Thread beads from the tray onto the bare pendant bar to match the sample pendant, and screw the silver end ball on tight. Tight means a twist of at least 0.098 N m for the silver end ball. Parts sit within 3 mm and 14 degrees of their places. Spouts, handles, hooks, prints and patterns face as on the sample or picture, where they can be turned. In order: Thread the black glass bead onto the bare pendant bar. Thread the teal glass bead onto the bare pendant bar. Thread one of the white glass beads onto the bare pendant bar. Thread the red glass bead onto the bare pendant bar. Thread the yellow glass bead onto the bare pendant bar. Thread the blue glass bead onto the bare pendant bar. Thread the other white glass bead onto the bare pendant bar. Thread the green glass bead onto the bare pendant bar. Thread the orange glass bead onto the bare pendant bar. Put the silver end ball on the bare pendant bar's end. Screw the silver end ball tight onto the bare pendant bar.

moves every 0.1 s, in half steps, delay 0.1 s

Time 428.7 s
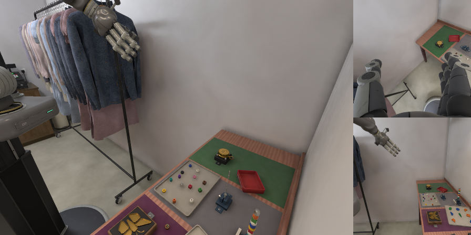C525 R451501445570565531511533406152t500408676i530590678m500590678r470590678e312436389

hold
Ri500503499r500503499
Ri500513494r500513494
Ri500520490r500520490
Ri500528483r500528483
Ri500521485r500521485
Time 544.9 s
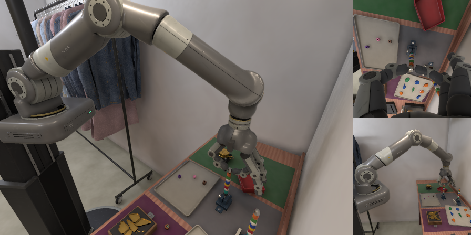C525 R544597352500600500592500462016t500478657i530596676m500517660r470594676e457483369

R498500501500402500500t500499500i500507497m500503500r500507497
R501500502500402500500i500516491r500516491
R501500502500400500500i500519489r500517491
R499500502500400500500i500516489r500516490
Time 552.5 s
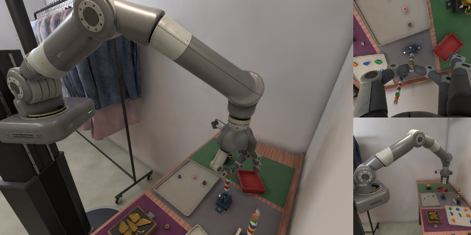C525 R543597352500600500596500529008t500482657i530599675m500513659r470595676e456483363

R500500500500600500500
R500500500500598500500e505498517
R499500498500598500500
R499500498500600500500
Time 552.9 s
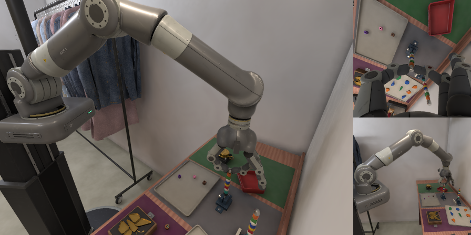C525 R543597352500600500588500453008t500482657i530599675m500513659r470595676e457483368

R499500498500600500500
R500500500500574500500t500505498m500493497
R500498500500530500500t500499500m500499500
R500500500500482500500t500498500m500501500
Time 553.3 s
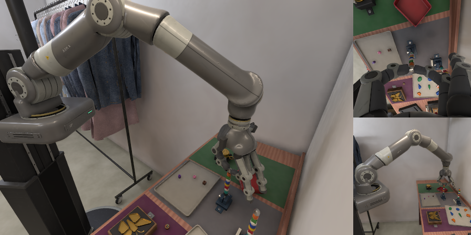C525 R543597352500600500553500415010t500481658i530599675m500514660r470595676e458482372

R502500499500434500500t500497499m500502499
R500500500500408500500t500497499m500503499
R500500500500400500500t500496500i500502499m500505500r500502499
R500500500500400500500m500504500
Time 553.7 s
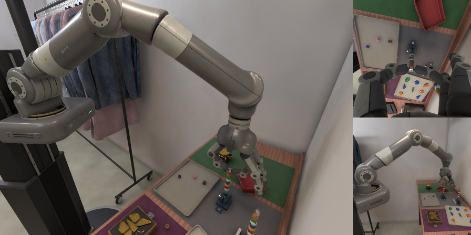C525 R543597352500600500592500462016t500478657i530599675m500517659r470595675e457483368

R501500502500402500500t500499500i500512493r500513493
R499500502500402500500i500515490r500520489
R498500501500400500500t500501500i500519487m500501500r500517490
R498500501500400500500t500501501i500514490r500513491
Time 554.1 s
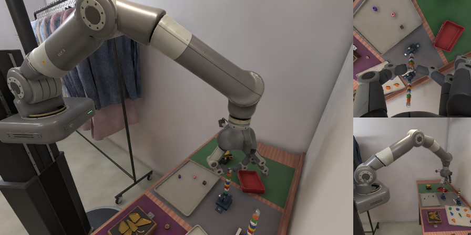C525 R543597352500600500596500528020t500477657i530611668m500520660r470611668e456483364

R501500502500402500500i500510492r500510492
R499502502500402500500r500508493
R498500501500402500500i500503497
R498500499498402501500r500503498
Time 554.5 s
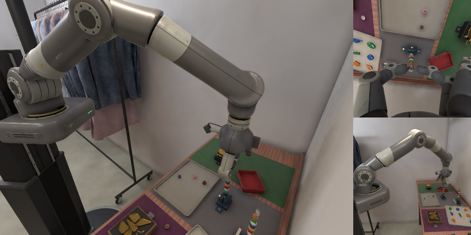C525 R543597353500600500549500587020t500477658i530622659m500520660r470622658e455484359

R500500500500402500500i500503497
R501500502500400500500i500504496
R500500500500402500500e493510475
R498500499500402500500t500505500i500503497m500496501
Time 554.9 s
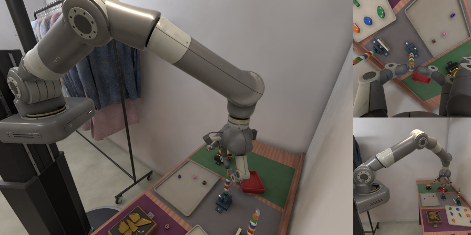C525 R543597353500600500474500597020t500477658i530622660m500520660r470625657e454485354

R498500499500402500500
R500498500500424500500t500505500m500495500
R500500500500466500500t500499500m500495500
Rm500495500
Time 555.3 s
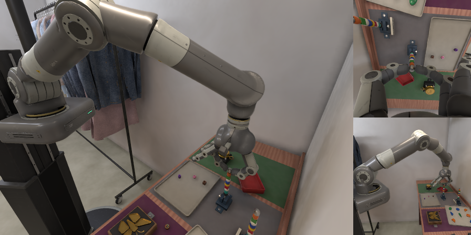C525 R543597352500600500422500562012t500481659i530621660m500516661r470625657e452487349

R499500502500500500500t500502498i500503498m500495497r500499501
Rt500507496i500499501m500491494r500495504
Rt500511494i500495504m500487491r500491507
R502500501500524500500t500510495i500492506m500488493r500492506
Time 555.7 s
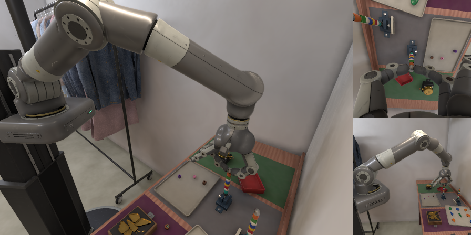C525 R543597352500600500422500562009t500481657i530620661m500514659r470619661e452487349

R502498501500564500500i500492506m500487493r500492506
R501498502500592500500t500509496i500492506r500492505
R501498502500600500500i500492505r500492505
R502498501500600500500i500492505r500492505
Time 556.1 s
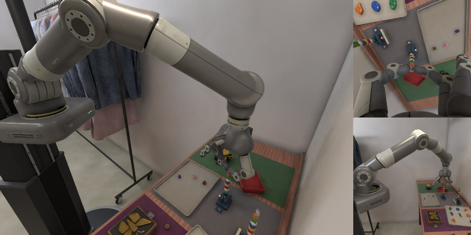C525 R543597352500600500473500596008t500482657i530610669m500513659r470609668e453486353

R502500501500598500500i500494504r500492505
R502500501500598500500i500493504r500492505e504496515
R502498501500600500500r500491504
R502498499500600500500i500497501r500493503
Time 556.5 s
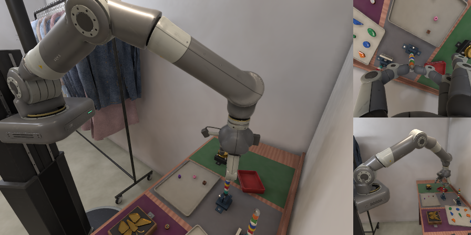C525 R543597352500600500548500588008t500482657i530601674m500513659r470600674e454485357

R502500499500598500500i500497501r500494502
R502500499500600500500
R502500499500600500500i500496502
R502500499500598500500i500496502
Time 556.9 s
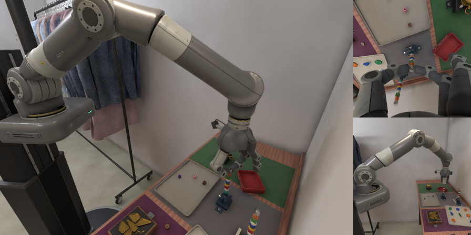C525 R543597352500600500596500528008t500482657i530598675m500513659r470594676e456483363

R502500499500598500500
R501500498500600500500
R501500498500600500500
R499500498500598500500
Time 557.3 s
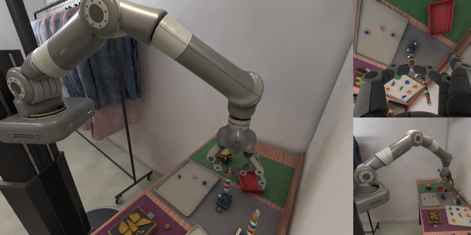C525 R543597352500600500588500453008t500482657i530595676m500513659r470594676e457483369

R499500498500600500500
R499500498500576500500t500505498m500493497
Rt500499500m500499500
R500500500500480500500t500498500m500501500
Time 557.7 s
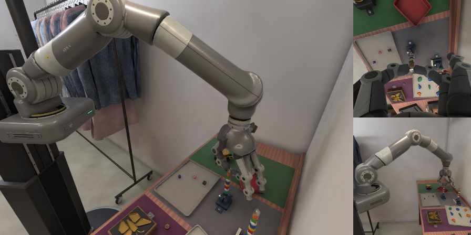C525 R543597352500600500553500415009t500482658i530595676m500514660r470594676e458483373

R500500500500434500500t500497500m500502500
R500500500500408500500t500497499m500503499e494502469
R500500500498402501500t500497499i500502499m500504499r500502499
R500500500500402500500t500498500i500507497r500507497
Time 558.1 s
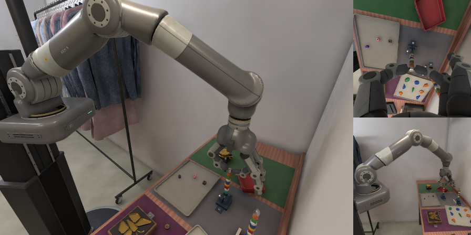C525 R543597352500600500588500453015t500479657i530595676m500517660r470594676e457483369

R501500502500400500500i500517491m500503500r500515492
R501500502500400500500i500520487m500502501r500521488
R498500501501402502500i500517488
R498500501500402500500i500509492r500512492
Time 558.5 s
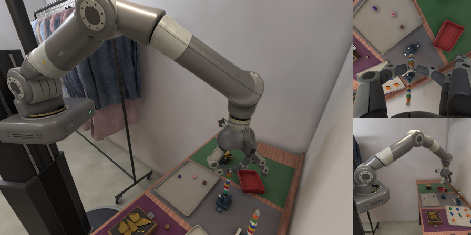C525 R543597352500600500593500537020t500477657i530614666m500520660r470614665e456484362

R499500502500402500500i500508493r500509493
R498500501500402500500i500508493r500507494
R500500500500402500500r500505496
R500500500500402500500
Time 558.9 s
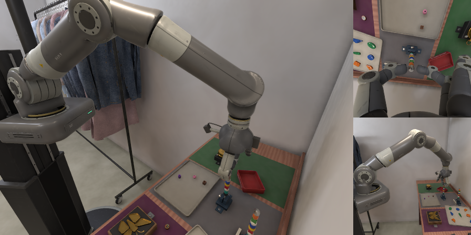C525 R543597352500600500540500592020t500477658i530618663m500520660r470624658e454485357

R500500500500402500500i500506494
R498500501500402500500i500503497
R498500501500402500500i500503497
R498500501500400500500t500505500i500506495m500495500
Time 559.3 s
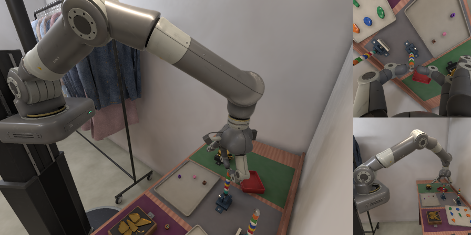C525 R543597353500600500465500594020t500477658i530618663m500520660r470625657e453486353

R499500498500400500500e495512474
R499500498500424500500m500495500
R500500500500468500500t500499500m500495500
R499500502500494500500t500500499m500498499
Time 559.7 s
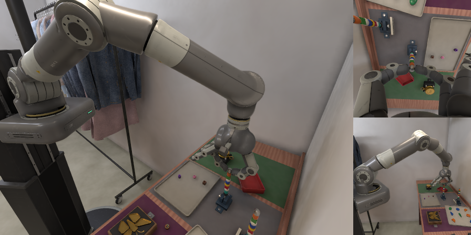C525 R543597352500600500422500562012t500480658i530624657m500515660r470625657e452488349

Rt500504498i500497502m500493496r500497502
Rt500508496i500493506m500489493r500493506
R500500500500524500500t500509495i500493506m500487492r500493506
R501500502500564500500t500509496i500492506m500486493r500492506
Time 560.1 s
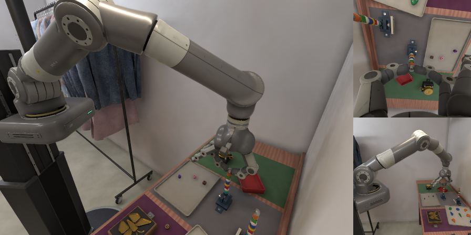C525 R543597352500600500423500564009t500481657i530620661m500513659r470620661e452488349

R502500501500592500500i500492506r500492506
R502500501500600500500i500492506r500492506
R502500501500600500500i500492505r500492505
R502500499500598500500i500492505r500492505
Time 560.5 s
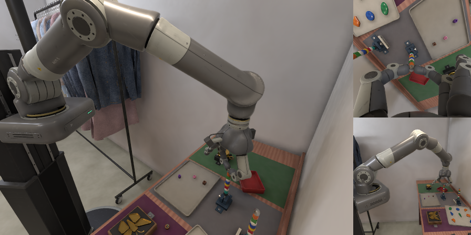C525 R543597352500600500492500600008t500482657i530610669m500513659r470610669e454486354

R502500499500598500500
R502500499500600500500i500494503r500493504
R502500499500600500500
R502500499500598500500i500495503e504498515
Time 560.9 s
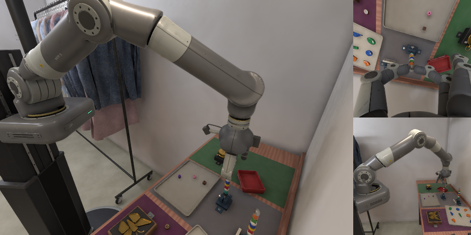C525 R543597352500600500564500577008t500482657i530602673m500513659r470601674e455484359

R502500499500598500500i500495502r500497501
R500500500500600500500
R500502500500600500500r500497501
R500502500500598500500i500497501r500496501
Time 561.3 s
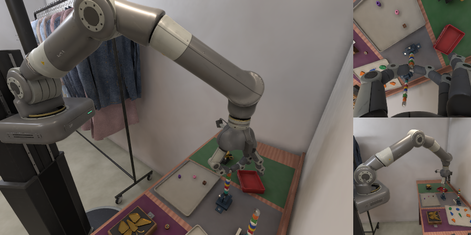C525 R543597352500600500598500519008t500482657i530597675m500513659r470598675e456483363

R499500498500598500500
R500500500500600500500
R500500500500600500500
R499500498500598500500
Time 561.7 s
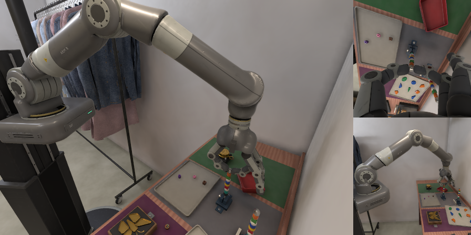C525 R543597352500600500583500445008t500482657i530594676m500513659r470594676e457483368

R500500500500574500500t500504498m500493497
R500500500500532500500t500501500m500499500
R500502500500482500500t500498500m500501500
R500502500500434500500t500497500m500502500
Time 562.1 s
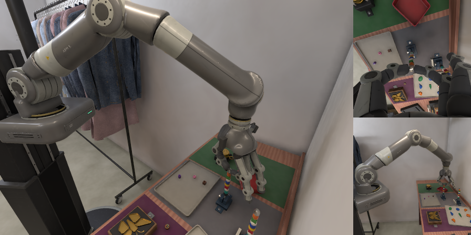C525 R543597352500600500559500419010t500481658i530594676m500514660r470594676e458483372

R500502500500408500500t500496499m500503499
R501500502500400500500t500496500i500502499m500504500r500502499
R501500502500400500500m500504500
R501500502500400500500t500499500i500513493m500503500r500513494
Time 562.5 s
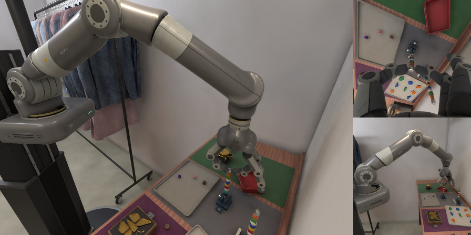C525 R543597352500600500598500481018t500477657i530595676m500518660r470595675e457483367

R500500500500402500500t500500501i500520489m500502500r500519489
R500500500500402500500i500520488
R498500501500402500500i500516489r500515490e494506470
R498500501500402500500i500510492r500510493
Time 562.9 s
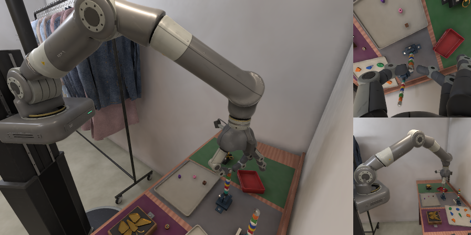C525 R543597352500600500589500546020t500477658i530615665m500520660r470613666e456484363

R498500501500402500500i500507494r500508494
R498500501500402500500r500505496
R501500502500400500500
R500500500500402500500i500501499
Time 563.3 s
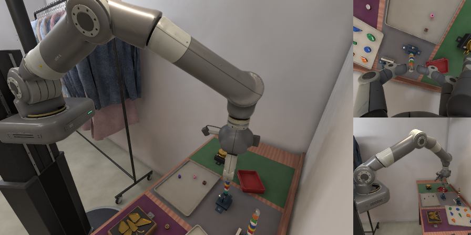C525 R543597353500600500531500595020t500477658i530624658m500520660r470624658e454485357

R499500498500402500500
R498500499500402500500
R498500501500402500500t500505500m500495500
R498500501500402500500
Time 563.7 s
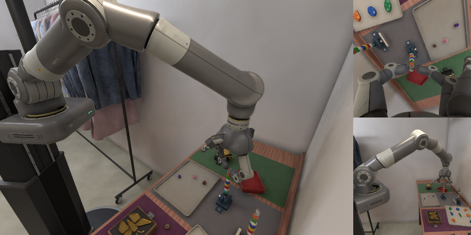C525 R543597352500600500448500585019t500478658i530624657m500519660r470624657e453487351

R500500500500424500500t500505500m500495500
R500500500500466500500t500499500m500495500
R501500502500518500500t500499500m500499500
R501500502500564500500t500503498i500498502m500495497r500499501
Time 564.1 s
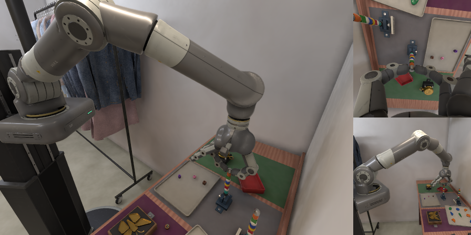C525 R543597352500600500427500568012t500480658i530624657m500515660r470624657e453487350

R502500501500590500500t500507496i500494505m500490494r500495504e503496512
R502500499500600500500t500510495i500493506m500486492r500491507
R502498499500600500500i500492506m500487493r500492506
R502498501500600500500t500509496i500492506m500486493r500492506
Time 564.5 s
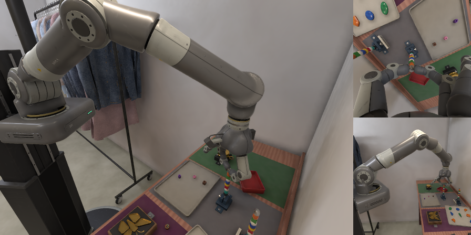C525 R543597352500600500492500600008t500482657i530618663m500513659r470617663e454486354

R500498500500600500500i500492506r500492505
R500498500500598500500i500492505r500492505
R502498499500598500500i500492505r500492505
R502498499500600500500t500509495i500492505r500492505
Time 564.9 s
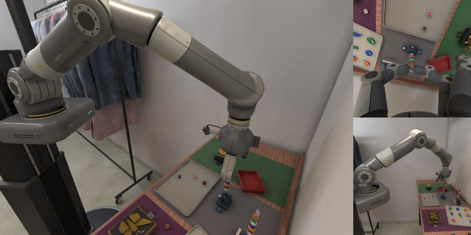C525 R543597352500600500564500577008t500482658i530608669m500513659r470607670e455484359

R500498500500600500500i500492505r500492505
R500500500500598500500i500492504r500491504
R500500500500598500500
R500498500500600500500i500495502r500495502
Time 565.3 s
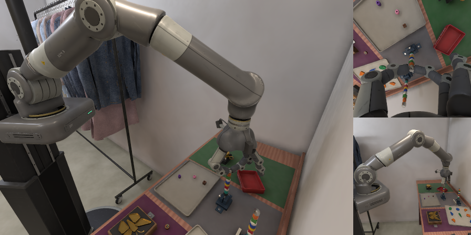C525 R543597352500600500599500510008t500482658i530598675m500513659r470597675e456483364

R500498500500600500500e505498517
R500498500500598500500i500497501
R500500500500598500500
R500500500500600500500
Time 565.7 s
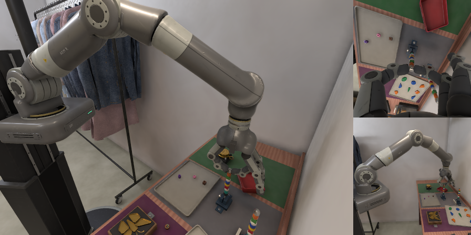C525 R543597352500600500578500437008t500482658i530595676m500513659r470595676e457483369

R500498500500576500500
R500498500500534500500
hold
R500498500500500500500
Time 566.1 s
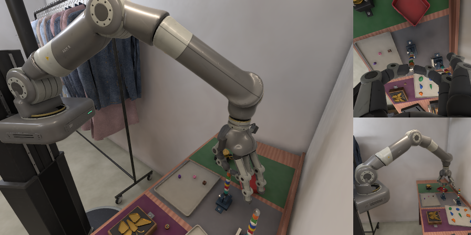C525 R543597352500600500551500414008t500482658i530594676m500513660r470595676e458483372

hold
hold
R500498500500498500500t500505498m500493497
R500498500500488500500t500501500m500499500
R502500499500452500500t500498500m500501500
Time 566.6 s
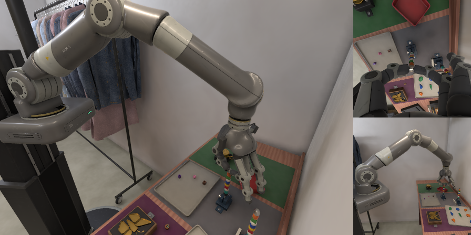C525 R543597352500600500555500416009t500481658i530594676m500514660r470595676e458483371

R502500501500414500500t500497499m500502499
R501500502500398500500t500496499m500503499
R500500500500394500500t500495500i500509496m500506500r500508496
R498500501500394500500t500496500i500516491r500516491
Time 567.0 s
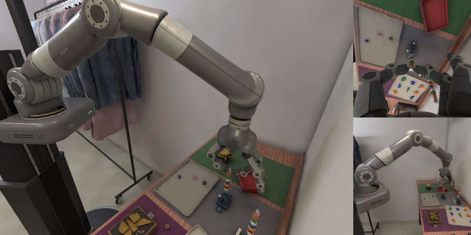C525 R543597352500600500597500475017t500477658i530596675m500517660r470596675e457483366

R498500501500394500500t500499500i500517491r500517491
R499502502500396500500i500516490r500516490
R501502502500396500500i500513491r500513490
R500500500500398500500i500511491r500511491
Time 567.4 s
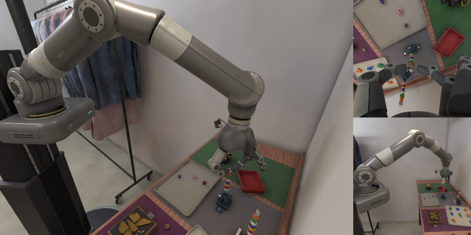C525 R543597352500600500584500554022t500476657i530617664m500521660r470617663e455484361

R498500501500400500500t500504501i500508493m500496500r500508493
R498500501500400500500t500505501i500505496m500495500
R498500501500404500500t500505500m500495500
R500498500500436500500t500504500m500495500
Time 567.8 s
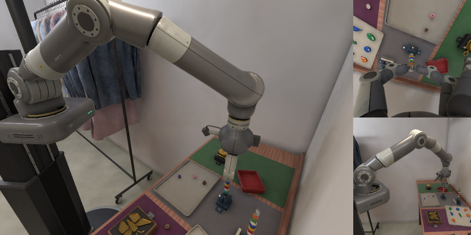C525 R543597352500600500531500595015t500479658i530625657m500517660r470624657e454485357

R501500502500480500500t500499500m500495500
R502500501500534500500t500499499m500499499e502500501
R502500499500578500500t500503497i500498502m500494496r500497503
R501500498500598500500t500508495i500494505m500489493r500495505
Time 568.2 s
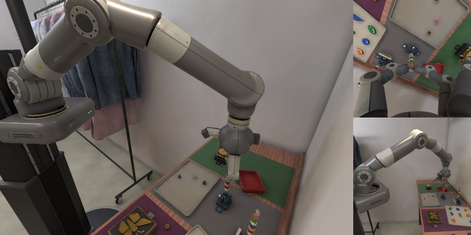C525 R543597353500600500532500595012t500479658i530625657m500514660r470625657e454485355

R500500500500602500500t500510495i500491507m500487492r500493506
R500498500500602500500i500492506m500488493r500492506
R500498500500602500500t500509496i500492506m500487493r500492506
R500498500500604500500i500492505r500492506
